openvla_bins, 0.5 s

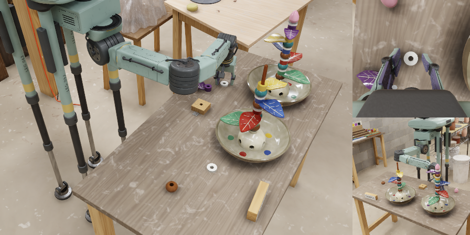R 219 -167 1648, 9 52 85, 95 21 -23, 52. Base. Camera 998, 0 -74 -67

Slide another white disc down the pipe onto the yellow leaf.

128 128 128 128 128 128 64 128 128 128
